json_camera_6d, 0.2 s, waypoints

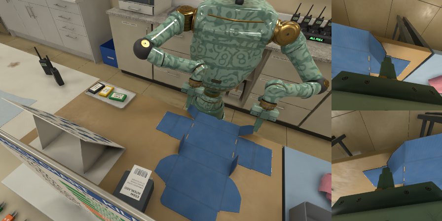R 124 -28 948, -21 87 45, 90 35 -25, 0. L 449 92 850, -18 88 44, 90 33 -29, 0. Base. Camera 717, 4 -70 -72
{"right": {"position": [0.124, -0.028, 0.948], "rotation": [0.374, -0.358, 0.856, 0.904, 0.348, -0.249], "gripper": 0.000}, "left": {"position": [0.449, 0.092, 0.850], "rotation": [0.397, -0.341, 0.852, 0.900, 0.327, -0.289], "gripper": 0.000}, "base": [0.000, 0.000, 0.000]}

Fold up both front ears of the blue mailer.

{"right": {"position": [0.162, -0.014, 0.934], "rotation": [0.415, -0.480, 0.773, 0.904, 0.313, -0.291], "gripper": 0.000}, "left": {"position": [0.409, 0.076, 0.860], "rotation": [0.408, -0.484, 0.774, 0.897, 0.371, -0.241], "gripper": 0.000}, "base": [0.000, 0.000, 0.000]}
